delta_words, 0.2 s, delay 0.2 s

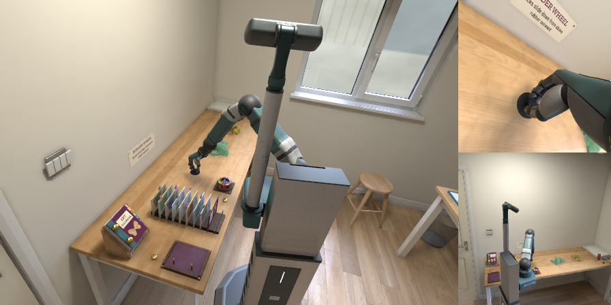R -123 882 1167, 7 100 -7, -77 10 64, 16, tips 15 32 124, 21 62 125, 4 62 125. Base. Camera 967, 5 53 84, 100 -9 0

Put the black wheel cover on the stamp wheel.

R right 114 up 9 near 4 cw 8 tipright 1 close 15t500509497i500495498m500497499 B500500500
